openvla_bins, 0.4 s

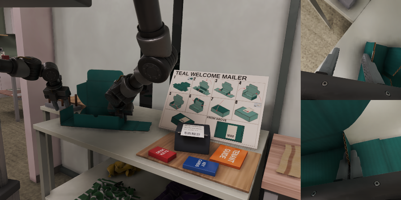R -129 92 1079, 7 57 82, 99 5 -12, 2. L -443 42 1099, 3 81 59, 99 5 -11, 48. Base. Camera 350, 3 -98 -22

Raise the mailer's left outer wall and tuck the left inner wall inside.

128 128 128 128 128 128 1 146 113 123 132 133 110 111 128 128 128
